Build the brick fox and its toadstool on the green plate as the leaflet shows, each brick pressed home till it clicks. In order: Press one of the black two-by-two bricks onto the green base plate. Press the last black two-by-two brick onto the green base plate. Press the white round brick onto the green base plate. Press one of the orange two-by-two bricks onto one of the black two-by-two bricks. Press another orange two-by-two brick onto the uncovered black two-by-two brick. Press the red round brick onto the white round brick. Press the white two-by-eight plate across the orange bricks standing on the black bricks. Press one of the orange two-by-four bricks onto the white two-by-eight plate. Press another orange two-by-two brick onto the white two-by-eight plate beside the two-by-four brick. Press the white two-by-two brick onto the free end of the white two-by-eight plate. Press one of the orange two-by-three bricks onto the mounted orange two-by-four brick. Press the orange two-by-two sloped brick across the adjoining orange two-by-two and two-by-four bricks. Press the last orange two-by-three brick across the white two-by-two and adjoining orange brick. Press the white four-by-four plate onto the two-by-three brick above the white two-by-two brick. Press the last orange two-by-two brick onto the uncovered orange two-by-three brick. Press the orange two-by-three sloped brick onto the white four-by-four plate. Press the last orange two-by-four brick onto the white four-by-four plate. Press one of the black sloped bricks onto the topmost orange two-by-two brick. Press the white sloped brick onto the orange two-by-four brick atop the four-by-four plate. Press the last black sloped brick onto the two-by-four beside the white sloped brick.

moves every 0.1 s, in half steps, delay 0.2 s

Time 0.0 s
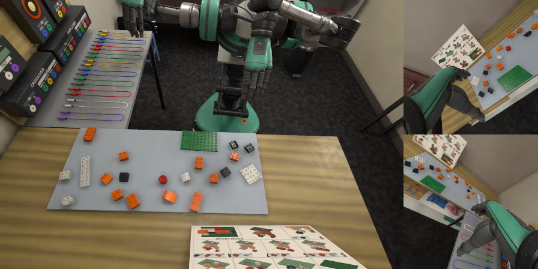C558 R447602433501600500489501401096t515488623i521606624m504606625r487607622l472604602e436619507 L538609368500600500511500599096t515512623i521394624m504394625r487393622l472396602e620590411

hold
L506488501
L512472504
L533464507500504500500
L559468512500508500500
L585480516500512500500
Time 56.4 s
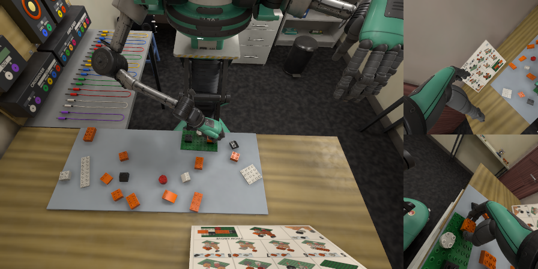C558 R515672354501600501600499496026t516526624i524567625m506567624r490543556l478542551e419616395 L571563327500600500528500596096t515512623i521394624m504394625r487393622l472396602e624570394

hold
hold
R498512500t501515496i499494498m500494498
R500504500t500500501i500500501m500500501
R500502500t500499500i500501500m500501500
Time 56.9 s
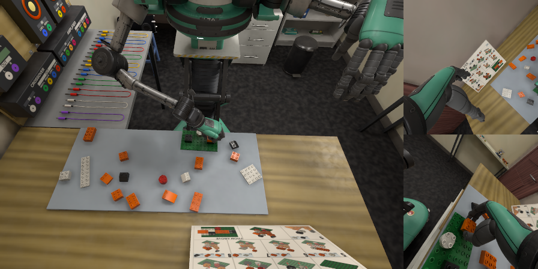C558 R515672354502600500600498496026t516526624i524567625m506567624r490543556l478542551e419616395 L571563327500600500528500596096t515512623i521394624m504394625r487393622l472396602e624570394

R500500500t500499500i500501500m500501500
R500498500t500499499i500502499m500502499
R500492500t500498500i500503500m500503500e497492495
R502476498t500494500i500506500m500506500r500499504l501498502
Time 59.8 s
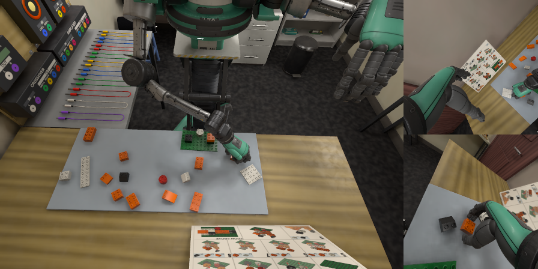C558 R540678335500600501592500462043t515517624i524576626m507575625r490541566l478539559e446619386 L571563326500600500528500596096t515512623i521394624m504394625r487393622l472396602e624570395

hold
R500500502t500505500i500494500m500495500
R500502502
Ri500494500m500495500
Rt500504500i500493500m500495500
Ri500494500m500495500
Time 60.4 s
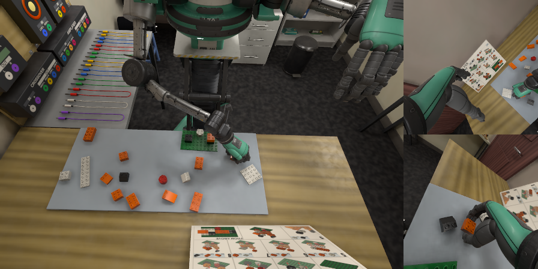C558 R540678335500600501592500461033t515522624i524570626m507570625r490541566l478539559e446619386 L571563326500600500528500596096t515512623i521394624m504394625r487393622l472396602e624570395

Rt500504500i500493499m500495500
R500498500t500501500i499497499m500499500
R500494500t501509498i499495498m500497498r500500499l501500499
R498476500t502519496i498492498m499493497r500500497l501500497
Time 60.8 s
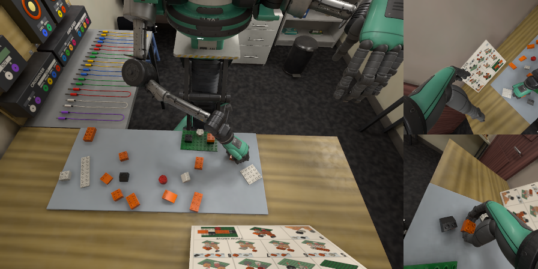C558 R540678335500600501592500461029t515522625i524565626m507567626r490541566l478539559e446619386 L571563326500600500528500596096t515512623i521394624m504394625r487393622l472396602e624570395

R492456501498498500500t502524493i498488497m499490496
R479436507500492500500r500500497e463478488
R459424516500486500500t502523493i499486496m500489496r500500497l501501497
R431436527500482500500
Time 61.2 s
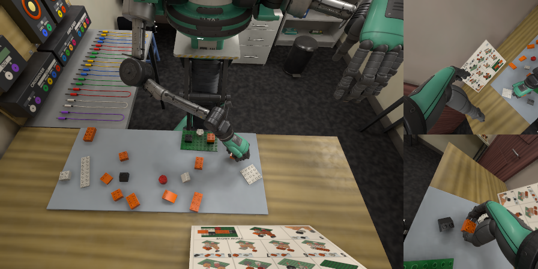C558 R537668336500600500594500465026t515525624i523566626m506567625r490540562l479539557e442617385 L571563326500600500528500596096t515512623i521394624m504394625r487393622l472396602e624570395

R409456538500480500500r500500497
R394478544502480500500r500501497l500500498
R390490543502482500500
R390498543502482502500
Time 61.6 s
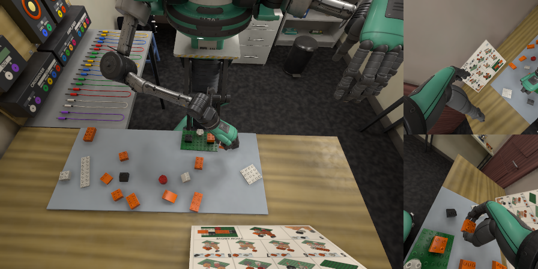C558 R518659344500600499597499478026t515525624i525565626m507566625r490541559l479540553e424613388 L571563326500600500528500596096t515512623i521394624m504394625r487393622l472396602e624570395

R391502545502482502500r500501498l500501498
R400514541502480500500
R415528535502482500500
R442538523502486500500r499501499l500501499
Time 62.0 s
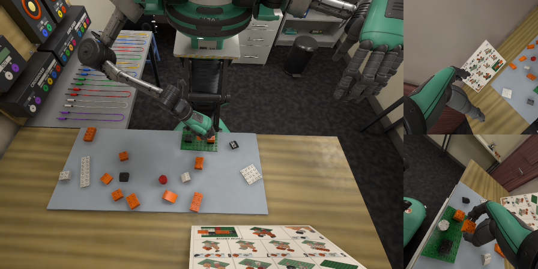C558 R499660352500600499599500489026t515525624i525565626m507566625r490542557l479540552e406608399 L571563326500600500528500596096t515512623i521394624m504394625r487393622l472396602e624570395

R468540513
R487532506
R496520501
hold
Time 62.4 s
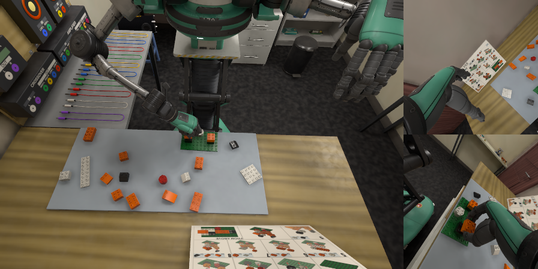C558 R491667355501600500600499495026t515525624i525565626m507566625r490542556l478541551e401607404 L571563326500600500528500596096t515512623i521394624m504394625r487393622l472396602e624570395

hold
hold
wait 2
R503502505504506501500
R505506507506512501500
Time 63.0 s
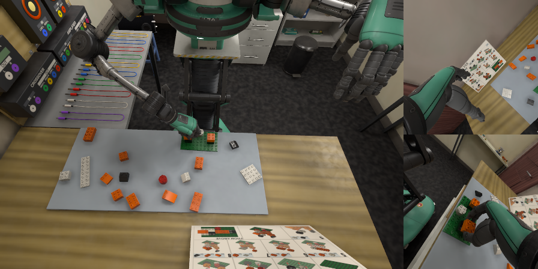C558 R490668355500600500600500495026t515525624i525565626m507566625r490543556l478541551e401608405 L571563326500600500528500596096t515512623i521394624m504394625r487393622l472396602e624570395

R503506505
R502504500500504502500
R500506498
R500506500500500500500
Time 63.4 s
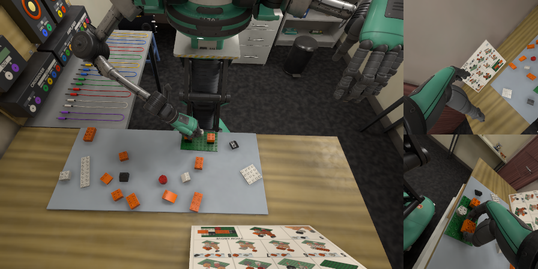C558 R491669356500600503599501489026t515525624i525565626m507566625r490543556l478541551e402608405 L571563326500600500528500596096t515512623i521394624m504394625r487393622l472396602e624570395

R500506500
R502504500
R500504500
Rt504523493m499490497
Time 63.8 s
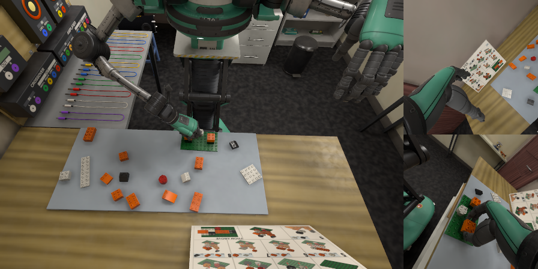C558 R491671356499600503599501489026t515524624i525565626m507566625r490543556l478541551e402609405 L571563326500600500528500596096t515512623i521394624m504394625r487393622l472396602e624570395

R500502500
hold
hold
R500508500t504528491i497484495m499488496
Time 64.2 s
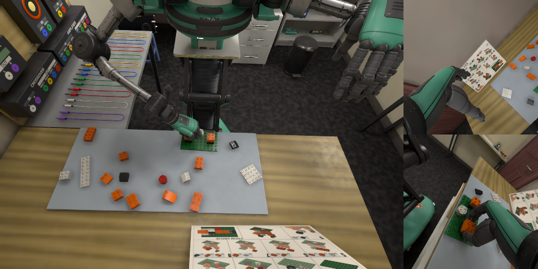C558 R491671356499600502599501489026t515524624i525565626m507566625r490543556l478541551e402609405 L571563326500600500528500596096t515512623i521394624m504394625r487393622l472396602e624570395

R498516502t504529490m499487495
R498520502
R498522502t504530489
R496520501t504530490
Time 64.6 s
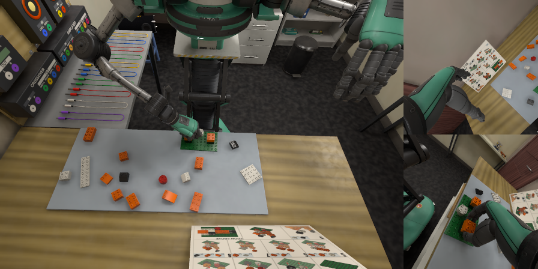C558 R491672356500600502599500489026t515524624i524564626m506565625r490543556l478541551e403609405 L571563327500600500528500596096t515512623i521394624m504394625r487393622l472396602e624570395

R496520501t503530490
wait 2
R498510502t501516497i499492498m500494498
R498502500t501500500i500500501m500500501
R498500500t500499500i500501500m500501500
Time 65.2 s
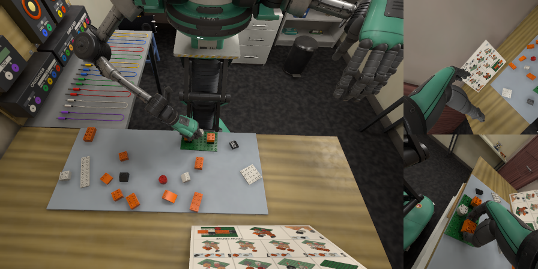C558 R491672356500600502599500489026t515524624i524564626m506565624r490543556l478541551e403609405 L571563327500600500528500596096t515512623i521394624m504394625r487393622l472396602e624570395

R498500500t500499500i500502500m500501500
R498498500t500499499i500502499m500502499
R498492500t500498500i500502500m500502500
R499478496t500493500i500510499m500509500r500500503l500500502e493486493
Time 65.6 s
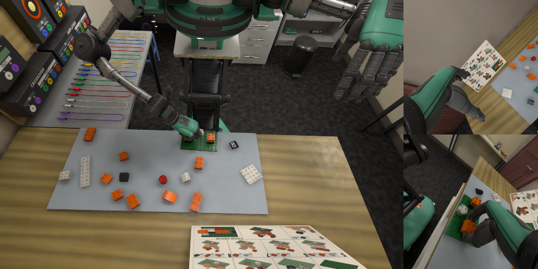C558 R491672356499600503599501489031t515521624i524567626m506567625r490543556l478541551e403609405 L571563326500600500528500596096t515512623i521394624m504394625r487393622l472396602e624570395

R494464489500502500500t500495500r500499504l500499503
R485456469500510500500t500498500i500507499m500506500r500498507l501498506
R474456449500520500500i500502500l500499503
R463468429498524500500r500500503
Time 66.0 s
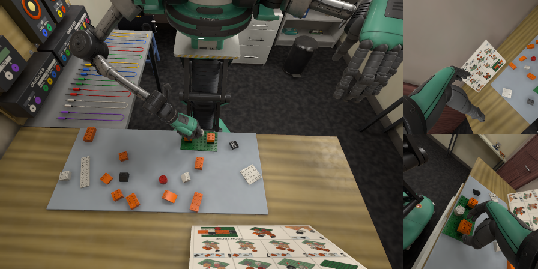C558 R489664351499600502599501484045t515517624i524576625m506576625r490541562l478540555e401606403 L571563326500600500528500596096t515512623i521394624m504394625r487393622l472396602e624570395

R457482418498522500500r500500502l500500502
R455492412498522500500r500500502
R455496412498522500500
R454500411498520500500r500500502l501500502
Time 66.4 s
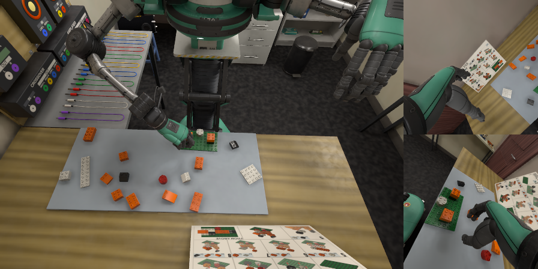C558 R481661336500600502595501470044t515517624i524576625m506576625r490541564l478540557e401604401 L571563326500600500528500596096t515512623i521394624m504394625r487393622l472396602e624570395

R455500414498520500500
R458504420498522502500
R465508429498520502500l500499501
R474516447498514500500
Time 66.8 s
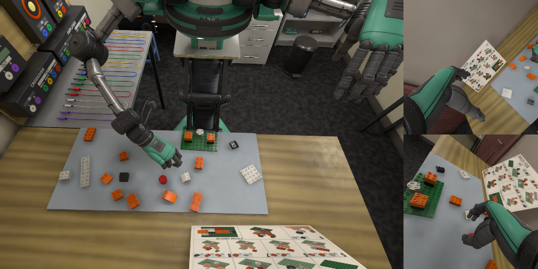C558 R472661318500600501590500456044t515517624i524576625m506576625r490541566l479540559e405604396 L571563326500600500528500596096t515512623i521394624m504394625r487393622l472396602e624570395

R481520465
R490518484
R497510493
hold
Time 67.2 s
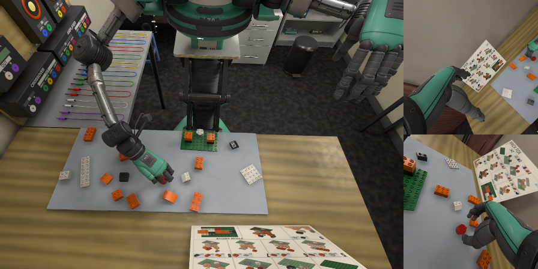C558 R468665310500600501587500450044t515517624i524576625m506576625r490541566l478539560e409605393 L571563326500600500528500596096t515512623i521394624m504394625r487393622l472396602e624570395

R500502500
hold
hold
hold
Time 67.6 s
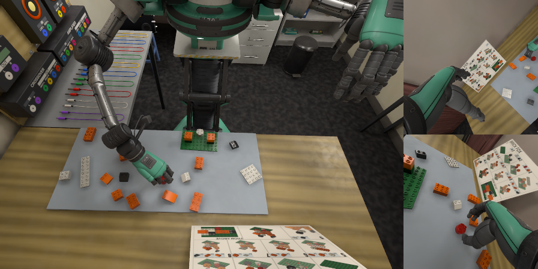C558 R468666309500600500587500450044t515517624i524576625m506576625r490541566l478539560e409605393 L571563326500600500528500596096t515512623i521394624m504394625r487393622l472396602e624570395

R500522500500504502500
R500544498500508502500
R502552500
R502544500
R502532500e509506497
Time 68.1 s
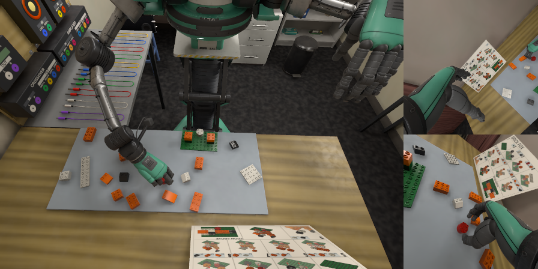C558 R468671309499600500585500447044t515517624i524576625m506576625r490541566l478539560e411608393 L571563326500600500528500596096t515512623i521394624m504394625r487393622l472396602e624570395

R500520500
hold
hold
hold
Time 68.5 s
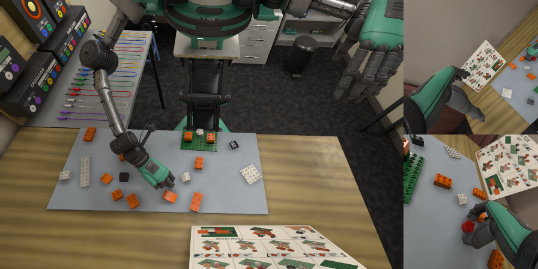C558 R468678309499600500585501447044t515517624i524576625m506576625r490541566l478539560e413609393 L571563326500600500528500596096t515512623i521394624m504394625r487393622l472396602e624570395

hold
R500502500t500503500i500497500m500498500
Rt500508500i500492500m500492500
Rt500502500i500499500m500500501
Rt501508499i499497499m500497499r500500498l501501499
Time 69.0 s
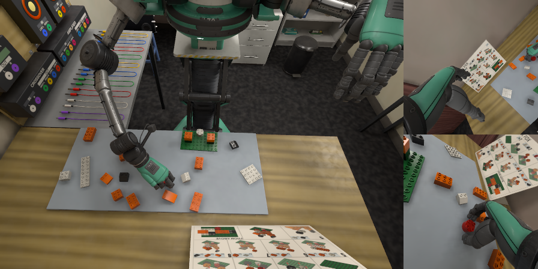C558 R468678309499600500585500447035t515522624i524571625m506572625r490541566l478539560e413609393 L571563326500600500528500596096t515512623i521394624m504394625r487393622l472396602e624570395

Rt500502500i500496500m500497500r500499500l501500500
Rt500503500i500496500m500495500
Rt500502501i500497501m500496501r500500501
R500496500i500497500m500496500
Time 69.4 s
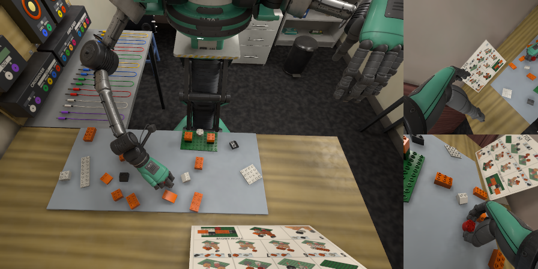C558 R468678309499600500585500447029t515525624i524568625m506569625r490540566l479539560e413609393 L571563326500600500528500596096t515512623i521394624m504394625r487393622l472396602e624570395

R503480505500498500500t499500500i500499500m500499500
R506464511500494500500t500507498i499497499m500496498r500500498l500501499
R510462516500482500500t501515496i499494498m500494497r500500497l500500497
R511470518502470500500t502516496m500493497l501500497
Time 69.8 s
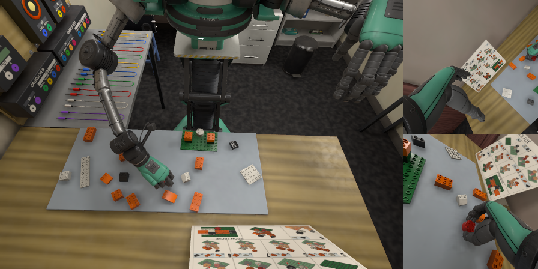C558 R469673311499600500587500450026t515526624i524566625m506568625r490540565l479539559e411608393 L571563326500600500528500596096t515512623i521394624m504394625r487393622l472396602e624570395

R515478521502464498500t501516496i499492498m500492498r500500497l501500497
R517480523500462498500r500500497l501501497
R516484525500460500500
R518484527502460500500t501515496i499493498r500500497l500500498
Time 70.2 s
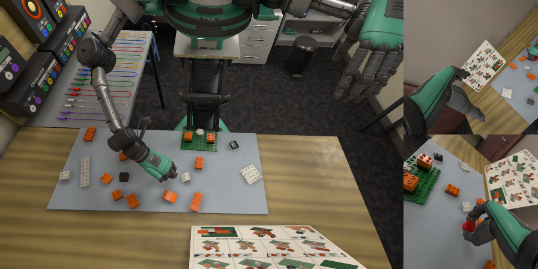C558 R472669314500600500596500471025t515527624i524566625m507567625r490540562l479539556e411607392 L571563326500600500528500596096t515512623i521394624m504394625r487393622l472396602e624570395

R521488532502460500500t501514496l500500498
R525488534500460500500t501513497i499494499m499493498r500501497l500500498
R526488537500460500500t501512497i499495499r500501497l500501498
R526488539502460500500
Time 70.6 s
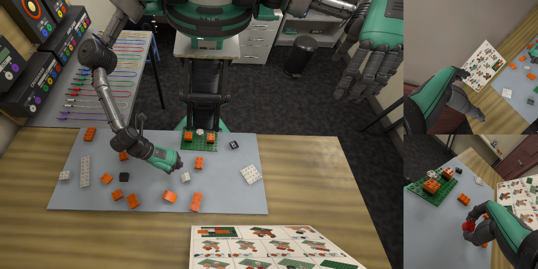C558 R476666321500600500600500500025t515527624i524566625m506567625r490540559l479540553e413606390 L571563326500600500528500596096t515512623i521394624m504394625r487393622l472396602e624570395

R528490543502460500500t501511498m500494498r500501498l500501499
R529492545502460500500t501510498l500501499e508494489
R529492545500460500500i500495499r500501499
R529492545500460500500t500510498i500496499m500495498r499502499
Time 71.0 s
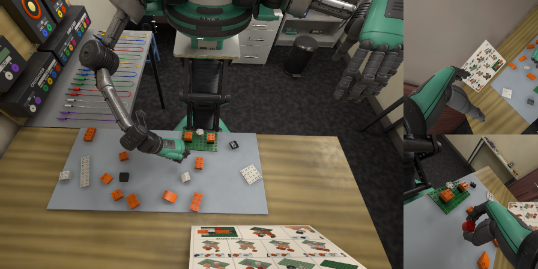C558 R482664330500600500596500529025t515526624i523566625m506567625r490541557l478541551e415606388 L571563326500600500528500596096t515512623i521394624m504394625r487393622l472396602e624570394

R531492546502460500500t500509498
R531492546502460500500t500508498
R529490545502460500500i499497499m500496498
R529492545500460500500m500496499
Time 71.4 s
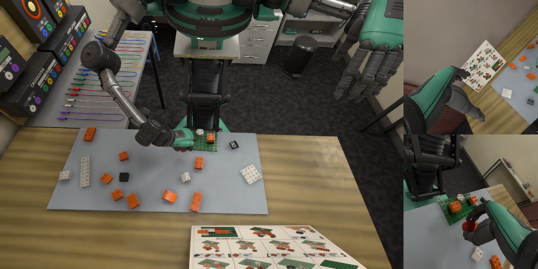C558 R488663339500600500583500556025t515526624i524566625m506567625r490543556l478541551e418606386 L571563326500600500528500596096t515512623i521394624m504394625r487393622l472396602e624570394

R529492543500460500500
R528494541502460500500t500510498i500496499m500495499
R526496539502460500500t501511497i500495499m500494498
R525498536500460500500t501512497i499494499m500493498
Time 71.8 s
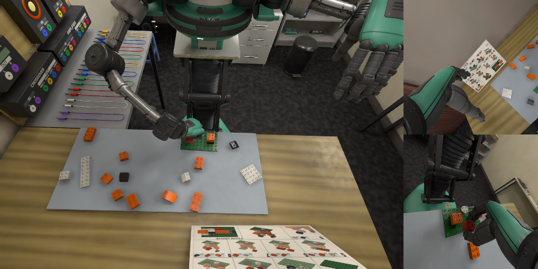C558 R494661348500600500563500577026t515526624i524566625m506568626r490543556l478541551e422606384 L571563326500600500528500596096t515512623i521394624m504394625r487393622l472396602e624570394

R523500534500460500500i499494499
R521502532502460500500
R518504529502460500500t500510498
R516506525500460500500
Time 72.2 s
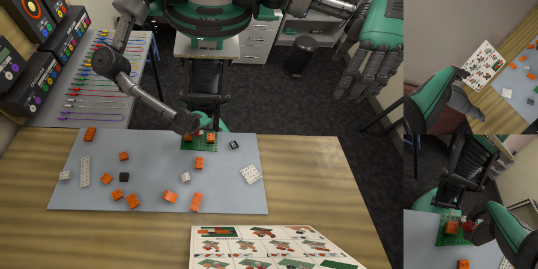C558 R499661356500600500534500594025t515527624i524566625m506567626r490543556l478541551e428607381 L571563326500600500528500596096t515512623i521394624m504394625r487393622l472396602e624570394

R517510523500464500500t500509498i499495499m500494498e528494488
R515514521500468500500i500496499m500495498
R511522518500478500500t501508498i500497499
R510530516500486500500
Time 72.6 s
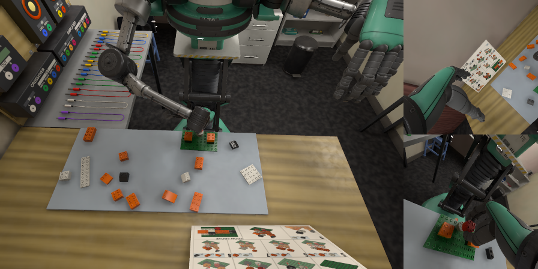C558 R502663361500600500512500599025t515526624i524565625m506567626r490543556l478541551e434606379 L571563326500600500528500596096t515512623i521394624m504394625r487393622l472396602e624569395

R505524509r500500501
R503514505m500496499
R502506502500500500500t500510498m500495499
Rt501511498i499496499r500500499
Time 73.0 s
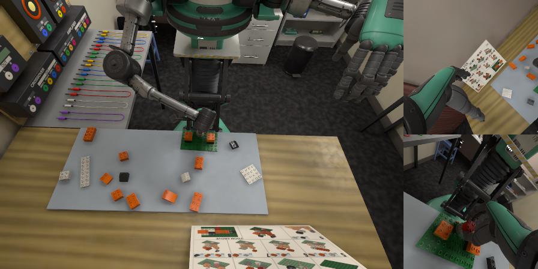C558 R503668363500600500506500600026t515526624i524565625m507567625r490543557l478541551e436608379 L571563326500600500528500596096t515512623i521394624m504394625r487393622l472396602e624569395

Rm499494498
Rt501510498
Rt500509498
Rt500508498i499496499m500495498
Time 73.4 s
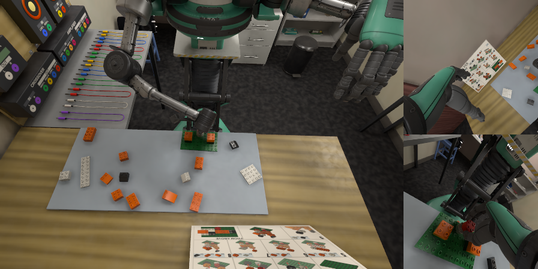C558 R503668363500600500506500600025t515526624i524566625m506567626r490543556l478541551e437608379 L571563326500600500528500596096t515512623i521394624m504394625r487393622l472396602e624569395

Ri499497499
hold
R498500500t500509498
R492502497501498496500
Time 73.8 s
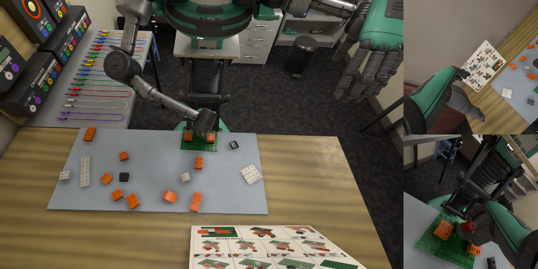C558 R503668363500600500506500600026t515526624i523566625m506567625r490543556l478541551e437608379 L571563326500600500528500596096t515512623i521394624m504394625r487393622l472396602e624569395

R487504494501496494500t500511497i500495499m500495498
R488506496
R496506499502500498500m500494498
R500506500
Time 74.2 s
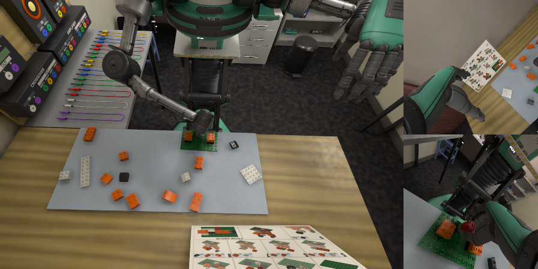C558 R502669362503600500504499600025t515526624i524566625m506567625r490543556l478541551e435608380 L571563326500600500528500596096t515512623i521394624m504394625r487393622l472396602e624569395

R502504500500500500500t501512498
R502504500
R502504502
R500504502
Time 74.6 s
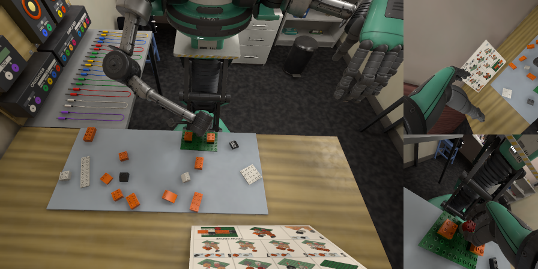C558 R502670362503600501504499600025t515526624i524566625m506567625r490543556l478541551e435609380 L571563326500600500528500596096t515512623i521394624m504394625r487393622l472396602e624569395

Rt500510497i499496499m500494498
Rt500509498m500495499
Rt500508498i499497499
R500502500
hold
